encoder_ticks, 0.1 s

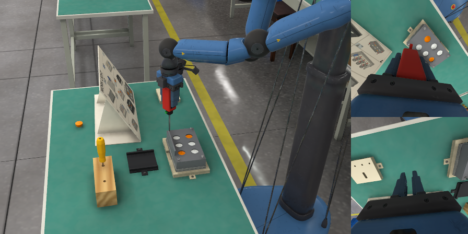R joints 25 0 98 0 -98 -6, 402 -366 113, 0 0 -100, 33 94 0, 18. L joints -44 51 36 0 -87 56, 522 -213 214, -1 0 -100, -21 98 0, 46. Torso joints 826. Base. Camera 1250 1009 1089, -44 -71 -56, -85 52 1
2335,2047,3164,2051,934,1980,18,1548,2627,2458,2053,1053,2687,46,826,0,0,2048

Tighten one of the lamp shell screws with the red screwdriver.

2335,2046,3166,2051,933,1980,18,1549,2611,2497,2058,1032,2708,36,826,0,0,2048
